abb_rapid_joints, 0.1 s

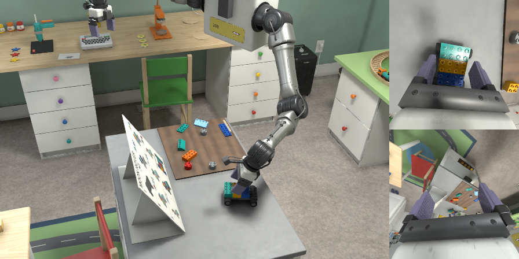R joints 95 60 -80 99 97 -97 117, 526 -347 438, 6 10 -99, -97 -22 -8, 94. L joints 22 36 -3 69 57 -80 -60, 553 472 77, 29 -33 -90, -75 -66 0, 70. Torso joints 489. Base. Camera 1530 1174 1206, -58 -55 -59, -69 72 1
T_ROB_R: MoveAbsJ [94.8,59.8,-80.0,98.9,96.9,-97.4,117.3], vmax, fine, tool0;
T_ROB_R: g_MoveTo 94.0;
T_ROB_L: MoveAbsJ [22.4,36.1,-2.6,68.9,56.6,-80.1,-60.3], vmax, fine, tool0;
T_ROB_L: g_MoveTo 70.3;
Set_torso [488.6];
Set_base [0.0,0.0,0.0];

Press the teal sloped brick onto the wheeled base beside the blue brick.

T_ROB_L: MoveAbsJ [20.9,36.2,-1.9,74.4,56.2,-82.5,-56.6], vmax, fine, tool0;
Set_base [-0.1,0.0,0.0];
